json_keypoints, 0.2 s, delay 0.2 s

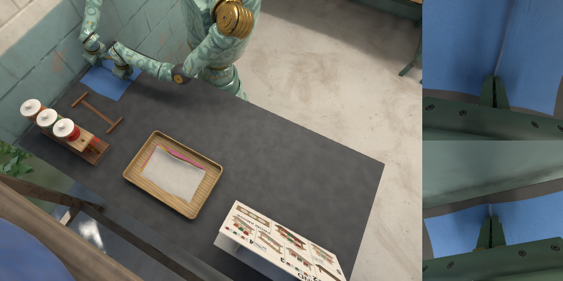R 589 -226 15, 14 -22 -97, -83 -56 0, 2. L 493 -75 15, 15 -22 -96, -83 -56 0, 3. Base. Camera 438 835 1035, -16 -36 -92, -89 45 -2
{"right": {"points": [571.7, -200.0, 131.1, 597.6, -219.8, 15.1, 579.5, -232.0, 15.2]}, "left": {"points": [475.5, -49.3, 130.9, 483.9, -81.9, 15.2, 502.8, -69.1, 15.2]}, "base": [0.0, 0.0, 0.000]}

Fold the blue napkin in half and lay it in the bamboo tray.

{"right": {"points": [572.3, -200.6, 131.6, 596.9, -221.2, 15.5, 580.3, -232.4, 15.7]}, "left": {"points": [475.7, -49.2, 131.6, 484.7, -80.6, 15.7, 501.2, -69.4, 15.7]}, "base": [0.0, -0.1, 0.000]}
